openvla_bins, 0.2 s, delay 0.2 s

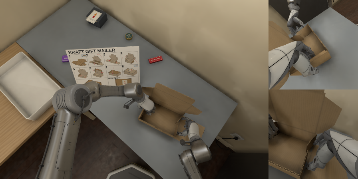R 281 219 964, -34 11 93, 44 -86 26, 51, tips 11 5 134, 17 97 136, 7 47 77, -11 44 68. L 62 128 1003, -11 30 95, -89 -46 4, 38, tips 14 -24 134, 25 -77 136, 6 -77 136, -11 -78 131. Base. Camera 1026, -2 -35 -93

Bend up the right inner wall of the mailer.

150 134 116 132 126 109 117 128 118 128 127 138 128 128 128 133 128 127 133 128 119 103 128 128 128 101 128 128 128 128 127 128 128 126 128 128 126 128 128 128 128
